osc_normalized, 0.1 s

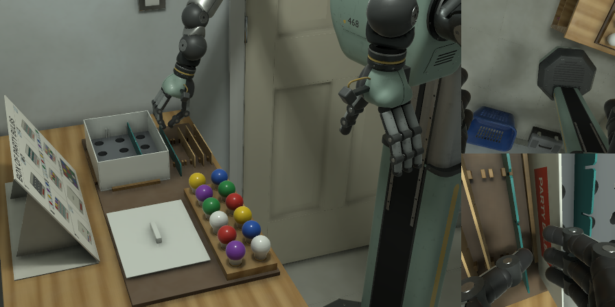R 365 -531 118, 34 -10 -94, 90 -24 35, 10, tips 0 -15 145, 23 14 147, 0 13 146, -23 13 146. L 393 295 448, 0 0 -100, 0 -100 0, 126, tips 0 76 145, 23 -74 147, 0 -74 147, -23 -74 147. Base. Camera 1145 987 1014, -47 -72 -51, -84 55 0

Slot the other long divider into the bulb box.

[-0.006, 0.004, -0.039, -0.003, -0.007, 0.002, 0.85, 0.000, 0.000, 0.000, 0.000, 0.000, 0.000, 0.000, 0.000, 0.000, 0.000, 0.000, 0.000, 0.005, 0.001, -0.002, 0.000, 0.000, 0.000, -1.00, 0.000, 0.000, 0.000, 0.000, 0.000, 0.000, 0.000, 0.000, 0.000, 0.000, 0.000, 0.000, 0.000, 0.000, 0.000]
